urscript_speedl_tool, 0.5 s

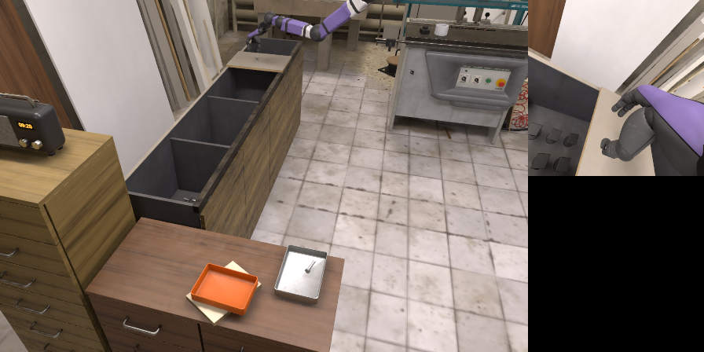R -75 930 2576, 0 100 0, -85 0 53, 52, tips 15 14 122, 24 81 123, 6 81 123, -8 31 78, -18 32 70. Base. Camera 1072, -1 60 80, 100 1 0

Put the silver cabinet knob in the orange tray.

speedl(in_tool([0.000, 0.000, 0.000, 0.00, 0.00, 0.00]), a=5)
rq_move(112)
set_thumb([0.000, 0.000, 0.000])
set_index([0.000, 0.000, 0.000])
set_middle([0.000, 0.000, 0.000])
set_ring([0.000, 0.000, 0.000])
set_little([0.000, 0.000, 0.000])
set_base([-0.002, -0.125, 0.003])
